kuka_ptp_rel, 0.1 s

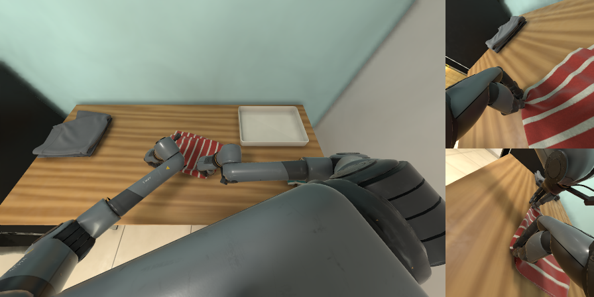R joints 12 51 -61 121 23 -44 17, 393 -57 830, 0 0 -100, 58 81 0, 0, tips 16 37 124, 24 50 125, 6 50 126, -13 48 121. L joints 32 28 -64 90 8 -97 117, 539 132 827, -1 0 -100, -59 -81 0, 0, tips 13 -39 123, 24 -51 125, 6 -54 126, -13 -47 121. Torso joints 747. Base. Head -22 58. Camera 114 -26 1488, 49 -20 -85, -38 -93 0

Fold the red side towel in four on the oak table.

L: PTP_REL {A1 -0.04, A2 0.02, A3 0.00, A4 0.10, A5 -0.03, A6 -0.06, A7 0.02}
